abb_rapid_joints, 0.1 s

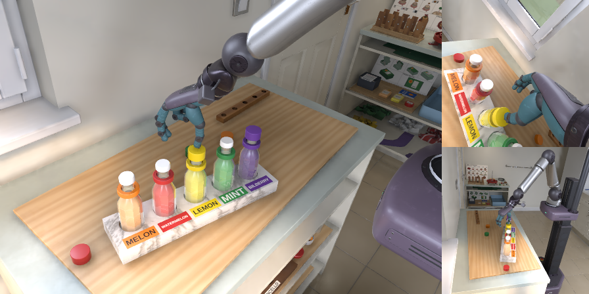R joints -25 32 -1 105 -5 6 6, 546 229 1040, 0 0 -100, 92 38 0, 58, tips 15 10 125, 24 82 125, 6 82 126, -10 41 66, -21 39 60. Torso joints 791. Base. Camera 86 649 1491, 51 -62 -60, -73 -68 7
MoveAbsJ [-24.7,31.6,-1.0,105.4,-4.9,5.9,6.3], vmax, fine, tool0;
g_MoveTo 57.7;
Set_thumb [14.8,9.6,124.6];
Set_index [23.6,82.1,125.4];
Set_middle [6.5,82.4,125.5];
Set_ring [-9.9,40.5,66.3];
Set_little [-21.3,38.8,59.6];
Set_torso [791.1];
Set_base [0.0,0.0,0.0];

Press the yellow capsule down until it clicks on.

MoveAbsJ [-25.0,33.8,-1.4,105.7,-4.9,3.6,6.5], vmax, fine, tool0;
g_MoveTo 56.9;
Set_thumb [15.1,11.0,124.8];
Set_index [23.6,82.2,125.4];
Set_middle [6.4,83.2,125.4];
Set_little [-21.2,38.9,59.9];
Set_base [-0.1,-0.1,0.0];
